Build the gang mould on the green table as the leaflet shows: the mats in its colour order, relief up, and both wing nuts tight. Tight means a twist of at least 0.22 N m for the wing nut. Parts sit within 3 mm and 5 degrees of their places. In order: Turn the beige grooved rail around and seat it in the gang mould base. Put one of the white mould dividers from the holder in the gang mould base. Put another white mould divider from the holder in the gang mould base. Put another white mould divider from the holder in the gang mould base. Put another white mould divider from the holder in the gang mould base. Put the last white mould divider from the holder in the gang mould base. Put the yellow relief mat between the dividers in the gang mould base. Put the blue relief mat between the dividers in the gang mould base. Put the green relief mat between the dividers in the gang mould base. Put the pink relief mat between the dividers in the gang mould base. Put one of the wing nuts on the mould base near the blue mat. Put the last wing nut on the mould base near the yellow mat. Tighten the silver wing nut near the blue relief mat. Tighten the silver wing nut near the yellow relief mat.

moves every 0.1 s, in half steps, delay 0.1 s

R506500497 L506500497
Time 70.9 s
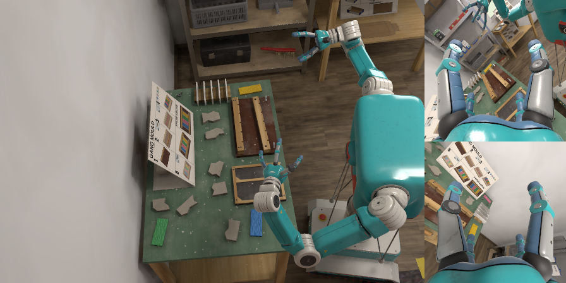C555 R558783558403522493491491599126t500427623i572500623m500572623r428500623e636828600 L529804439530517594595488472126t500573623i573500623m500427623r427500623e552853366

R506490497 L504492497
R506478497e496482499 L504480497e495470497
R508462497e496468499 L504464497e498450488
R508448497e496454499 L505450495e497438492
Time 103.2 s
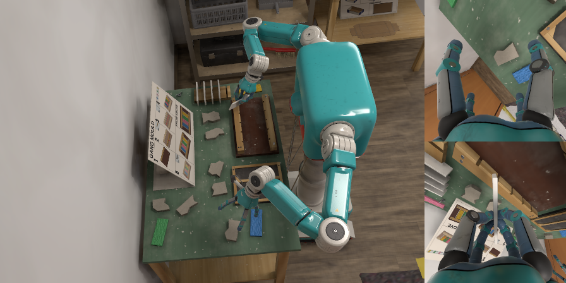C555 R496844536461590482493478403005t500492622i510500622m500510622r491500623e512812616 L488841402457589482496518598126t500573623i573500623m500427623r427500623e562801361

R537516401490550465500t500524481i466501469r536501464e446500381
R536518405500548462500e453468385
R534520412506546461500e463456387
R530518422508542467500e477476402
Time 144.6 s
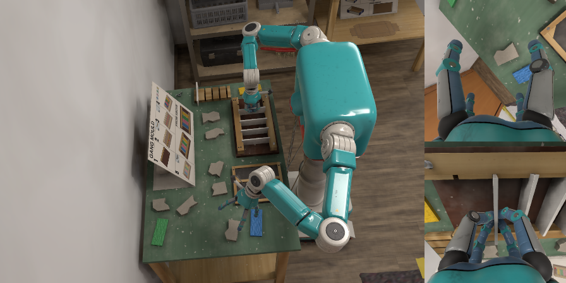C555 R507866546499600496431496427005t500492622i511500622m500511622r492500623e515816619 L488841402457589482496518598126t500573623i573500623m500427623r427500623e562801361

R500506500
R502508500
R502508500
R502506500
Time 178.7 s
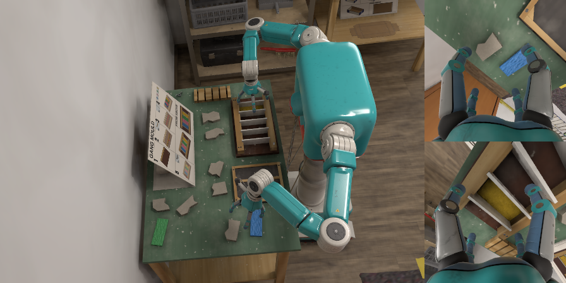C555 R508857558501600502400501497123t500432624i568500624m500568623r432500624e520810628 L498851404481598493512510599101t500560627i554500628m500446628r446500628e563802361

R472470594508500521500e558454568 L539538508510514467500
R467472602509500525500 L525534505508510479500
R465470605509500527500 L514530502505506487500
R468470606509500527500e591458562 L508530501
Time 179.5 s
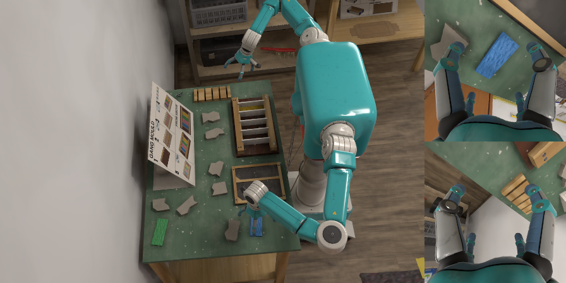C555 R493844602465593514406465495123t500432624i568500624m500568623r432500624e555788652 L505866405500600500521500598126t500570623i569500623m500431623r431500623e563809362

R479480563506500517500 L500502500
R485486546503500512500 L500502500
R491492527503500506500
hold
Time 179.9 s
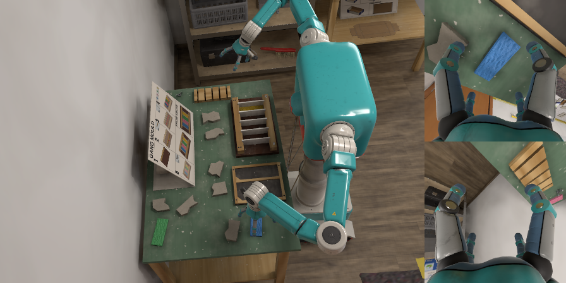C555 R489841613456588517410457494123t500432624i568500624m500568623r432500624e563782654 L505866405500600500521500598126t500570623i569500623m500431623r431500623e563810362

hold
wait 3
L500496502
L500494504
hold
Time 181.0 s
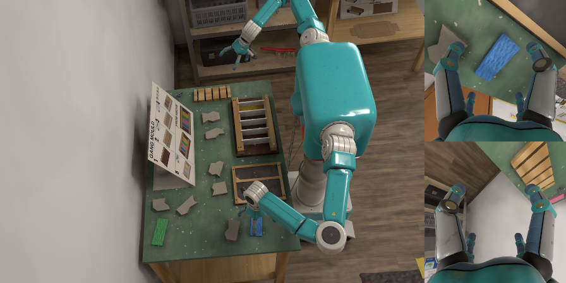C555 R489841613456588517410457494123t500432624i568500624m500568623r432500624e563782654 L505867406500600500521500598126t500570623i570500623m500431623r431500623e562811362

L498532502
L498530500
L500530500
L502528502
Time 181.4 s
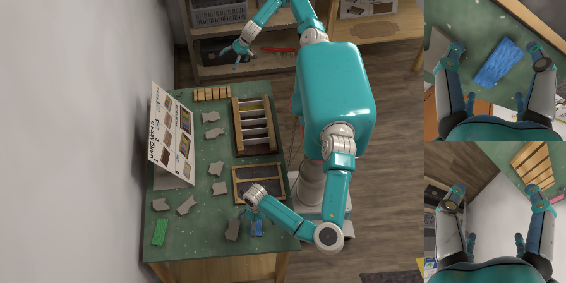C555 R489841613456588517410457494123t500432624i568500624m500568623r432500624e563782654 L504875406500600499522501598126t500570623i570500623m500431623r431500623e562815363

L502526500500500502500
L500522500
L502512500
hold
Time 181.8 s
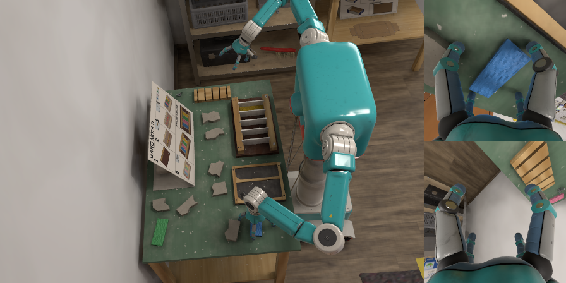C555 R489841613456588517410457494123t500432624i568500624m500568623r432500624e563782654 L504880406499600499521501598126t500570623i570500623m500431623r431500623e563818364

hold
Lt500494500i495500500m500505500r505500500
L500498500t500486500i488500500m500512500r512500500
Li488500500m500512500r512500500
Lt500497501i499500501m500502501r501500501
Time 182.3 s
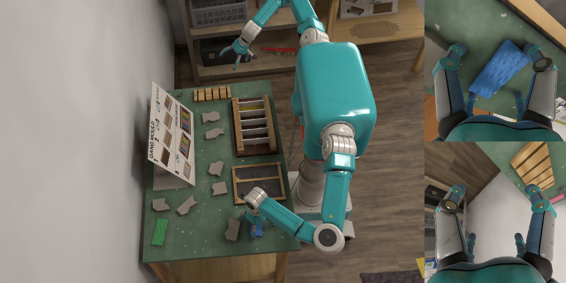C555 R489841613456588517410457494123t500432624i568500624m500568623r432500624e563782654 L504880406499600499522501598114t500563623i561500623m500435623r438500623e563818364

Lt500498502i497500502m500509503r502500502
Lm500511504r500500502
Lt500494501i493500501m500513502r505500501
Li495500500m501510501
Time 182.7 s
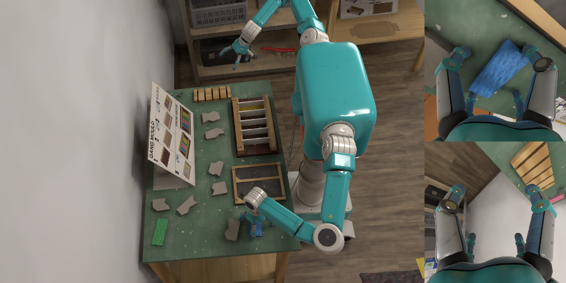C555 R489841613456588517410457494123t500432624i568500624m500568623r432500624e563782654 L504879406500600499522501598115t500565623i559500625m500437624r439500625e562818364

Li497500500m501509501r504500500
Li499500500m501509501
hold
L502496500
L502478500
L500454500i497500500r504500500
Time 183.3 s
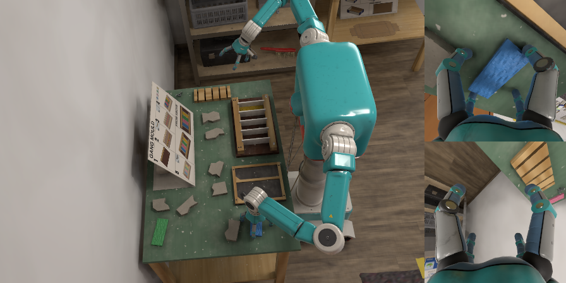C555 R489842613456588517410457494123t500432624i568500624m500568623r432500624e563782654 L504879406500600499522501598114t500564623i557500625m500436623r442500624e563817364

L500438500
L502430502
L503430506500502500500
L502434516500506502500
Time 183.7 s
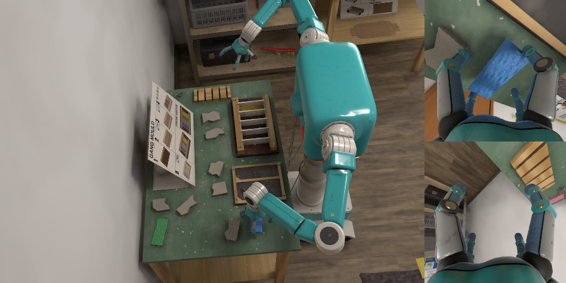C555 R489841613456588517410457494123t500432624i568500624m500568623r432500624e563782654 L505864407499600499522501598114t500564623i554500624m500436623r446500624e562809362

L501450546499520508500
L501470580498534514500
L502482608496544521500
L502486625496550523500
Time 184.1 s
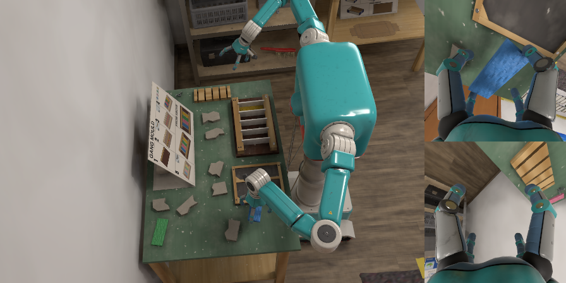C555 R489841613456588517410457494123t500432624i568500624m500568623r432500624e563782654 L504857419491600499539504592114t500564623i554500624m500436623r446500624e553812365

L501488633496552519500
L501492635496552515500e388532577
L501494633495552513500e385502587
L503494633493552511500e386488597
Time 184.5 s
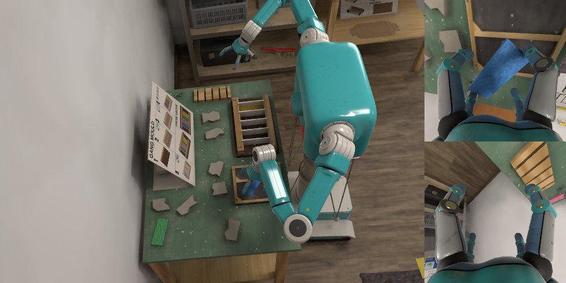C555 R489841613456588517410457494123t500432624i568500624m500568623r432500624e563782654 L504855452477597502573516567114t500564623i554500624m500436623r446500624e529819381

L503496633493552509500e392476611
L501498633491552507500e403470622
L501498633487552506500e412454635
L501496631482550504500e427452643
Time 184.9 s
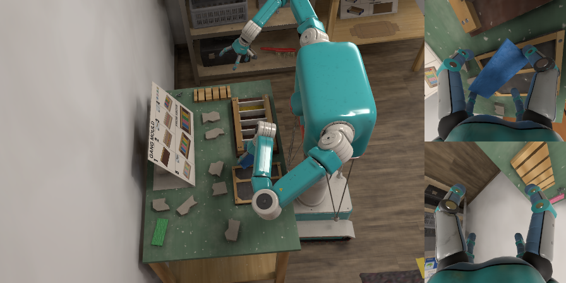C555 R489841613456588517410457494123t500432624i568500624m500568623r432500624e563782654 L504855477473596504590523537114t500564623i554500624m500436623r446500624e507812408

L502496623482546502500
L502498610482542502500
L502500586484534502500
R502496500 L503502562488524501500
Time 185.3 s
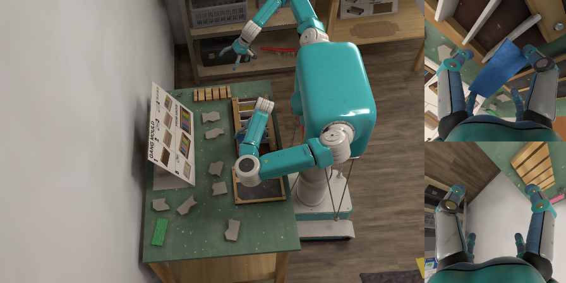C555 R489842613456588517410457494123t500432624i568500624m500568623r432500624e563782654 L503856502472596499596528502114t500564623i554500624m500436623r446500624e499806435

L502512536494514501500
L500518516
L500514504
L502506502
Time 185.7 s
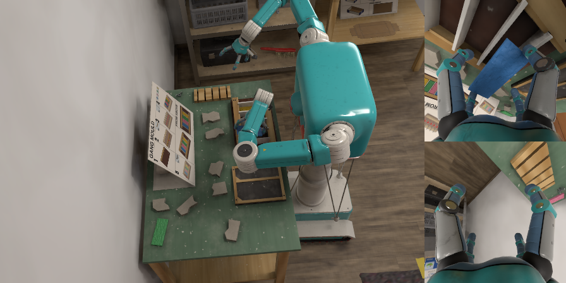C555 R489841613456588517410457494123t500432624i568500624m500568623r432500624e563782654 L503859509472596497596528492114t500564623i554500624m500436623r446500624e499807441

L502502502
hold
hold
L502498500
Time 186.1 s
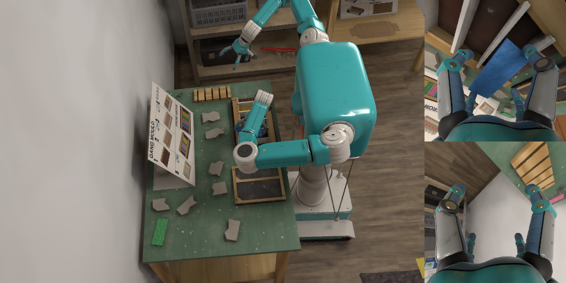C555 R489841613456588517410457494123t500432624i568500624m500568623r432500624e563782654 L503860509472596498596528492114t500564623i554500624m500436623r446500624e500807441

hold
hold
hold
L502498500500502500500
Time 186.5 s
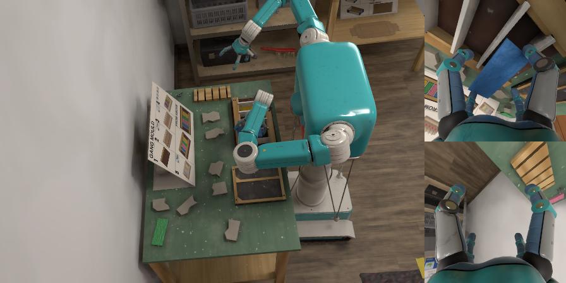C555 R489841613456588517410457494123t500432624i568500624m500568623r432500624e563782654 L503860509472596498596528492114t500564623i554500624m500436623r446500624e500807441

L504500502
L504502502
L504502500
L502502498
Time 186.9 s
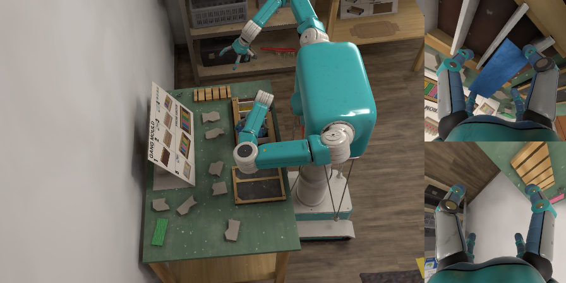C555 R489841613456588517410457494123t500432624i568500624m500568623r432500624e563782654 L504861510472596498596528491114t500564623i554500624m500436623r446500624e500808441

L502502498
L502502502
hold
L500502502
